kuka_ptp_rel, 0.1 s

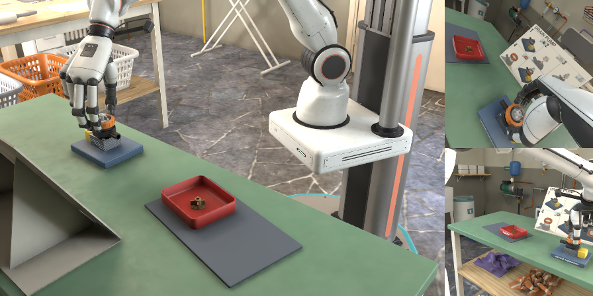R joints 11 24 86 21 67 -100, 700 -1 879, 1 -1 -100, 62 78 0, 58, tips 21 26 177, 34 106 178, 9 106 178, -14 57 94, -30 55 85. Torso joints 350. Camera 798 1101 1355, -31 -82 -47, -93 36 -2

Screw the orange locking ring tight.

PTP_REL {A1 -0.01, A2 3.73, A3 -5.80, A4 -4.03, A5 8.83, A6 -9.33}
GRIP(58.9)
